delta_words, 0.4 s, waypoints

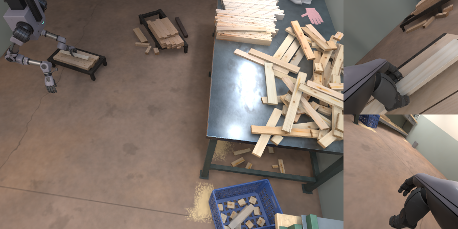R -1125 1757 1518, 0 100 0, 22 0 -98, 61, tips 15 9 125, 24 85 125, 5 85 125, -14 85 122, -36 85 110. L -1146 1912 2167, -1 100 0, -37 0 -93, 34, tips 15 -22 124, 23 -71 125, 5 -71 125, -13 -72 122, -32 -66 109. Base. Camera 2119, -1 82 57, 100 2 0

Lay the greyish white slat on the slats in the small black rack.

R right 0 open 1t500499500i500500500m500500500r500499500l500500500 L right 4 down 30 cw 1 close 15t502473492i500515496m500510497r498503499l500500500 B500500500
